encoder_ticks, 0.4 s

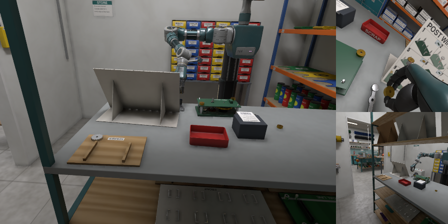R joints 85 104 -105 118 -127 43 -131, 402 -457 116, 0 0 -100, 96 -29 0, 20, tips 15 29 124, 24 64 125, 6 64 125, -10 43 56, -22 42 51. Torso joints 762. Base. Camera 1528 -601 455, -92 5 -39, 5 100 2
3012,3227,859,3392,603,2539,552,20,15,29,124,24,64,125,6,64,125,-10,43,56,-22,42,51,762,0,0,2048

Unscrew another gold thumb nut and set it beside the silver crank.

2992,3210,833,3352,514,2556,718,4,17,49,118,23,54,122,6,55,121,-10,44,55,-21,41,51,759,0,0,2048
